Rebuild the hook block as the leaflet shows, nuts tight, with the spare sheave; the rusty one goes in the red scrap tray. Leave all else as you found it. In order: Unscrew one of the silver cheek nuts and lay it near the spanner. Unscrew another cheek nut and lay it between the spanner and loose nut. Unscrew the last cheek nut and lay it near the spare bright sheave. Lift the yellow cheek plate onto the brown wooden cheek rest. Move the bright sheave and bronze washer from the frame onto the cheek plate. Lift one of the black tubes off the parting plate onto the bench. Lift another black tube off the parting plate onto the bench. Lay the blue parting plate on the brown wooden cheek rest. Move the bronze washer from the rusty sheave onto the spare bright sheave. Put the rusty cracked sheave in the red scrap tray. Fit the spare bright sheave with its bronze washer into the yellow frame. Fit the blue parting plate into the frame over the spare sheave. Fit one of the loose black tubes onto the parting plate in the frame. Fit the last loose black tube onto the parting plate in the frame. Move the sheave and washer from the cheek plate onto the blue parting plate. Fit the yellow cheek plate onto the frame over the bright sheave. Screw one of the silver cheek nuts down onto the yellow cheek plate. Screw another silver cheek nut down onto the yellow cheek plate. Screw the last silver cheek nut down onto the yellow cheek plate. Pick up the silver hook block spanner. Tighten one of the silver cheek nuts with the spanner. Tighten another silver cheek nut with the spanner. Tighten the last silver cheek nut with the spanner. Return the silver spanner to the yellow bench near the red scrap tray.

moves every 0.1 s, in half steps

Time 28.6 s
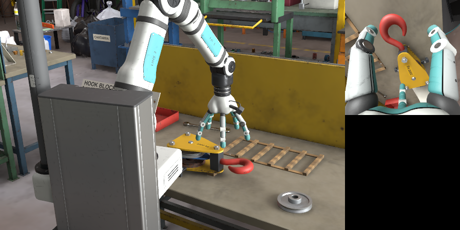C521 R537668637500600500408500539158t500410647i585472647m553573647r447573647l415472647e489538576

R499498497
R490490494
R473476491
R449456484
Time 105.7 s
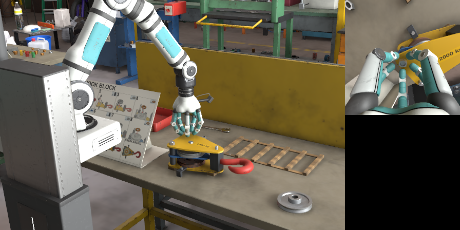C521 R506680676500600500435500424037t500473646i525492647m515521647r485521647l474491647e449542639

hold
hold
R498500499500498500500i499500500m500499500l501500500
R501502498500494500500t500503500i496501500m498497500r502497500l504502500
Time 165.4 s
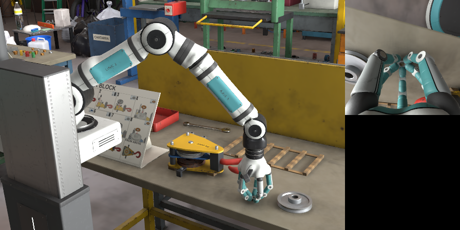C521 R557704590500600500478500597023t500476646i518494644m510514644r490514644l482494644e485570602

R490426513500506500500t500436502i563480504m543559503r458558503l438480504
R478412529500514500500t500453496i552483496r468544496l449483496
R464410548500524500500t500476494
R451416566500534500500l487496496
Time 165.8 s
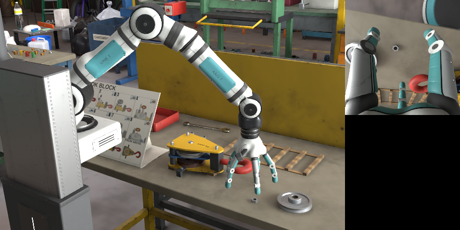C521 R553687596501600500488500599158t500412648i581473648m551570648r449570648l419473648e476558606

R442428577499540502500
R439442582501542503500
R437454586502542501500
R435462589502544501500
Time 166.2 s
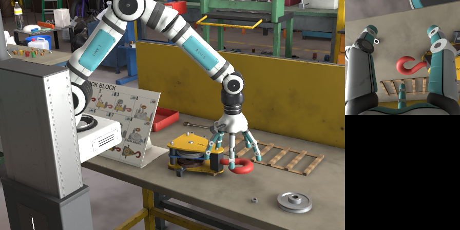C521 R541674614501600500519500598158t500410647i585472647m553573647r447573647l415472647e462546614

R433470593502546501500
R433476593502546501500
R433482593502546501500
R433490593502546501500
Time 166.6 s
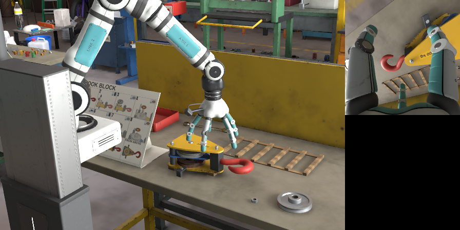C521 R527669634501600500551500586158t500410646i585472647m553573647r447573647l414472647e451539620

R433496593501546503500
R436504587501544503500
R445514577502538501500
R456522558502528501500
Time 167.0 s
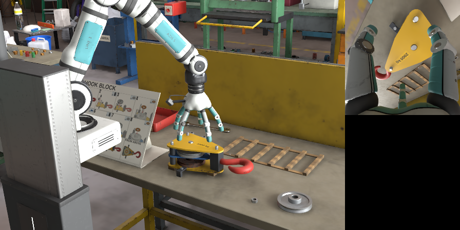C521 R513670652500600499576500566158t500410646i585472647m553573647r447573647l414472647e444537626

R474526536502518501500
R487522518502510501500
R495512504
R498502499
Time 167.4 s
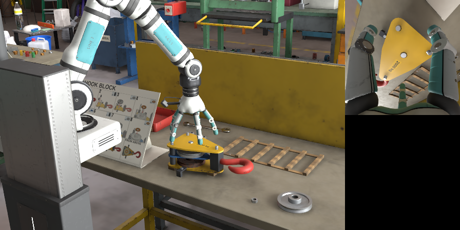C521 R510674658500600500581500558158t500410646i585472647m553573647r447573647l414472647e445538629

hold
hold
hold
R500514500
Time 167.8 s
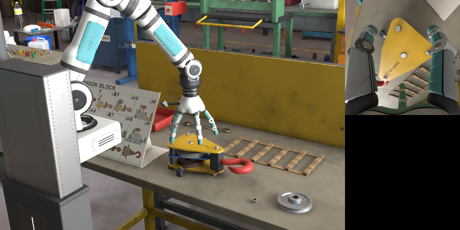C521 R510674658500600500581500558158t500410646i585472647m553573647r447573647l414472647e446538629

R500532500501500498500
R498538499
R499534497
R499528497
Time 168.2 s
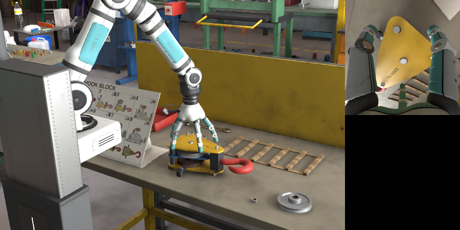C521 R510682658500600500581500558158t500410647i585472647m553573647r447573647l414472647e450540631

R498520499
R498510499
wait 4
Rt500504500i497501500m498497500r502497500l503501500
Rt500508500i493502500m496495500r504494500l507502500
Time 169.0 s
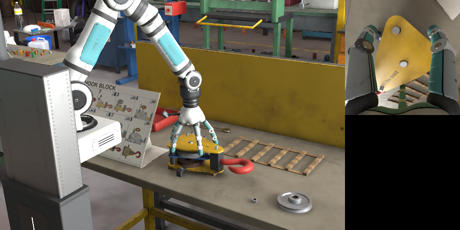C521 R510684658500600500581500558158t500411647i585472647m553572647r448572647l415473647e452542632

Rt500510500i491503500m494492500r505492500l509503500
Rt500511500i490503500m494492499r506492499l510503499
Ri494502500r499501500l499500500
Rt500501502i491503503m497496502r505493503l509503503
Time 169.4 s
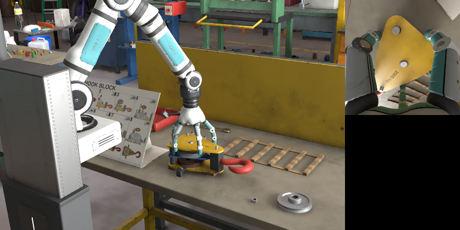C521 R510685658500600500581500558143t500423647i578475646m546563647r452567646l422474646e452542632

Rt500510503i475508504m488483504r515478504l525509504
Rt500523503i460513502m478469502r526463502l542514502
Rt500525502i457514501m477468501r525463501l542516501
Ri457514500m479468500r521464500
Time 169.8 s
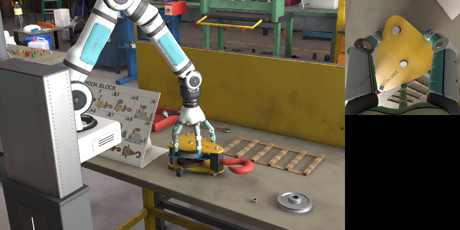C521 R510684658500600500581500559136t500424649i576475647m542561649r459565648l427471648e452542632

Ri457514500m481468500r516464500l536521500
Rm483467500r515463500l535522500
Rm484466500l535523500
R499496497r514462500
R499490497m485465499r513461500l534524500
R498482499
R498476499i456514500m486464499r512461500l534526500
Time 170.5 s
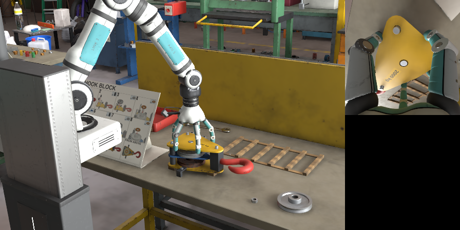C521 R510683658500600500581500558136t500424649i576475647m542561649r459565649l428471648e451541631

R500474500
R499468497m487463499r511460500l534527500
R501466498r510459499l533528499
R500466500
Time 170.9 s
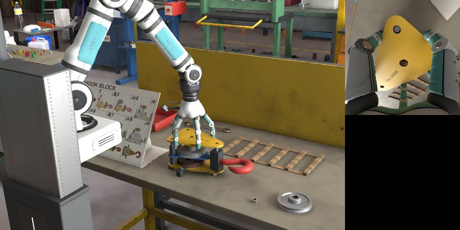C521 R510678658500600501581500558136t500424649i576475648m543561649r458565649l427471648e448539630

R506462506498504499500t501524501m488463499r509459499l533529499
R520448514498508499500t501524501m489462499r508458499
R540448531500518500500
R561464550500530500500t501524501r507457499l533530499
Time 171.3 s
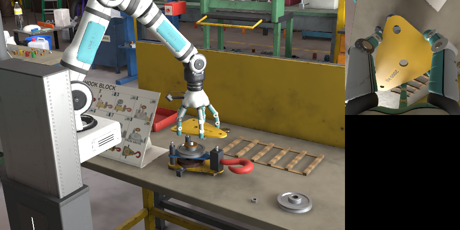C521 R516669663500600500587500550136t500424649i576475648m543561649r458565649l427472648e446538630

R579490563500536500500
R585514568500538500500t501524501m490461499r506457499l533531499
R584534566501538498500t501524501r505456499l533532499
R580546564501538498500
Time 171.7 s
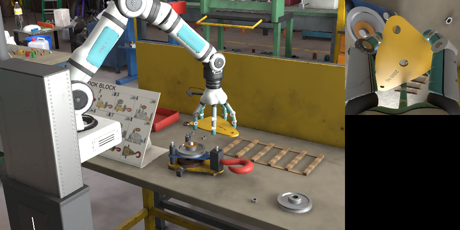C521 R534675677499600500597501523136t500424649i576475648m543561649r458565649l427472648e460548639

R574560559501536498500t501524501m491460498r504455498l532533498
R566574553501532498500
R550580541499524497500
R533576527500514496500t501524501m492460498r503454498l533534498
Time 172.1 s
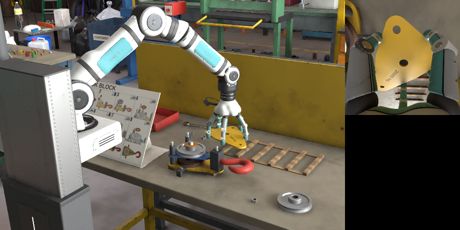C521 R547692688499600499600501502136t500424649i576475648m544561649r458565649l427472648e475566648

R516562512502506497500t501524501m492459498r502454498
R503546502501502498500t501524501r502453497l532535498
R498530499t501524501
R498522499t501524501m493459498
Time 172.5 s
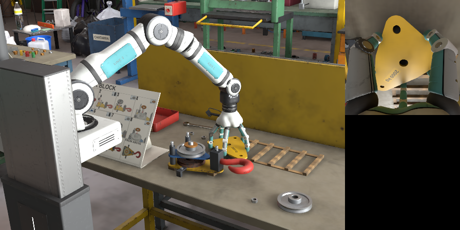C521 R549703689500600500600500500136t500424649i576474648m544560649r458565649l427472648e479575651

R500510500t502524501l532536498
R498500499t502524501
Rt502524501m493458497
Rt502524501m494458497l532537497
Rt502524501
Rt502524501i455516499
R498498499t502517502i466512502m491468500r504463500l526527500
